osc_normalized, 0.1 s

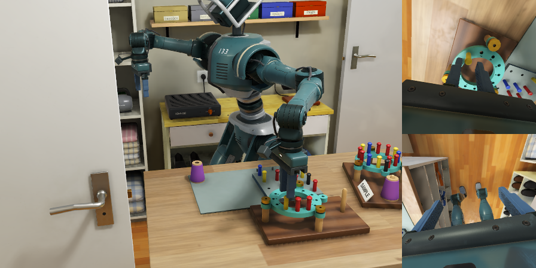R 437 -73 240, 0 0 -100, 0 -100 0, 110. L 275 749 137, 0 0 -100, -11 -99 0, 27. Base. Camera 858 1546 673, -36 -86 -36, -92 40 -3

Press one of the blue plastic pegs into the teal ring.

[0.000, 0.000, 0.000, 0.000, 0.000, 0.000, -1.00, -0.068, -0.094, 0.040, 0.002, -0.001, 0.063, 0.46, 0.000, 0.000, 0.000]
